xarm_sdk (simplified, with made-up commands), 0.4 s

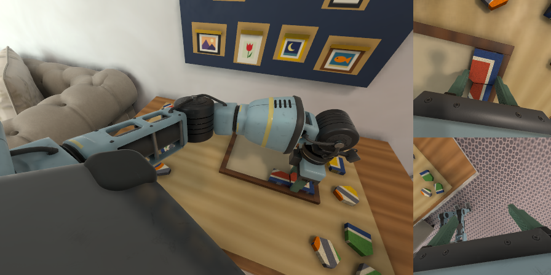R 376 -446 333, 0 0 -100, 0 -100 0, 110. L 567 24 37, 1 0 -100, -93 -37 -1, 56. Base. Head 43 46. Camera 197 55 477, 51 48 -71, 68 -73 0
right.set_servo_cartesian([376.2, -446.0, 332.9, 180.0, -0.1, 0.0])
right.set_gripper_position(850)
left.set_servo_cartesian([566.5, 24.0, 37.0, -179.6, -0.1, -68.2])
left.set_gripper_position(430)
base.move(0.0, 0.0, 0.0)
head.move(42.9, 45.6)

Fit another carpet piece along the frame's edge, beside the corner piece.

right.set_servo_cartesian([376.2, -446.0, 333.0, 180.0, -0.1, 0.0])
left.set_servo_cartesian([566.5, 23.9, 45.4, -179.6, -0.2, -68.2])
left.set_gripper_position(537)
base.move(0.0, -0.1, 0.0)
